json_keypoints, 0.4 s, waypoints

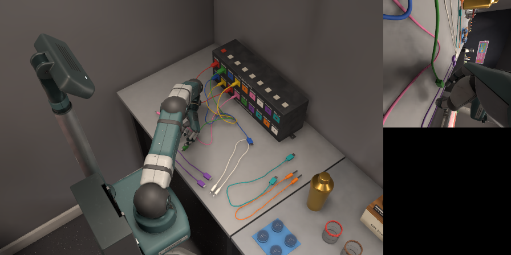R 364 345 36, -72 0 -70, -1 -100 0, 23, tips 15 20 125, 15 73 125, 6 44 74. Base. Camera -115 -640 1497, 29 55 -78, 84 -54 -6
{"arm": {"points": [450.0, 344.8, 119.1, 363.9, 367.0, 35.6, 363.6, 323.8, 35.7], "thumb": [15.2, 20.2, 124.5], "index": [14.9, 73.1, 125.2], "middle": [6.3, 43.5, 74.3]}, "base": [0.0, 0.0, 0.000]}

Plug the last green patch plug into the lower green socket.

{"arm": {"points": [453.5, 344.4, 113.0, 365.8, 366.3, 31.2, 365.5, 323.4, 31.3], "thumb": [15.3, 19.9, 124.5], "index": [15.3, 73.0, 125.2], "middle": [6.3, 43.5, 74.4]}}
